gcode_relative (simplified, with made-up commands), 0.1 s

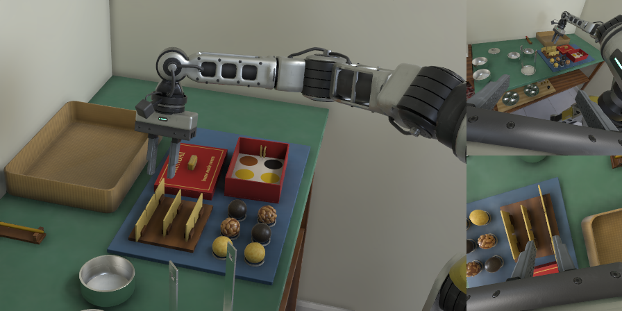R 241 -661 113, 26 17 -95, 55 -83 0, 30. L 271 91 385, 6 -91 -41, -100 -3 -8, 110. Base. Camera 941 270 878, -59 -61 -53, -74 67 5

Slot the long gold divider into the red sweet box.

T1 G91 G1 X6.7 Y0.8 Z-5.3 A0.0 B0.0 C0.5 S29.6
